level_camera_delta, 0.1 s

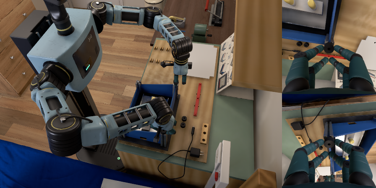R 28 828 449, 8 97 23, -94 0 35, 23, tips 19 -19 130, 19 20 131, -19 6 131, -19 -10 131. L 119 831 703, 1 100 0, 12 0 99, 23, tips 18 19 131, 19 -20 131, -19 -8 131, -19 8 130. Base. Camera 1793, -7 79 61, 100 9 0

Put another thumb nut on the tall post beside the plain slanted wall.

R494501501492454500516t500492500i500509500m500517500r500486500 L500500500501497501516t500509500i500493500m500485500r500514500 B500500500
